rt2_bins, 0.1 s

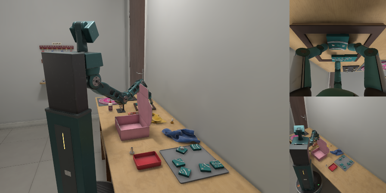R 699 -111 839, 35 24 -91, -12 97 21, 62, tips 0 -39 152, 34 20 152, -34 19 152. Base. Camera -824 -759 1420, 88 38 -29, 40 -92 2

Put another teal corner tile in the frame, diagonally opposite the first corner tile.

0 128 128 131 128 128 128 148 128 128 128 128 128 128 128 128 128 128 128 128
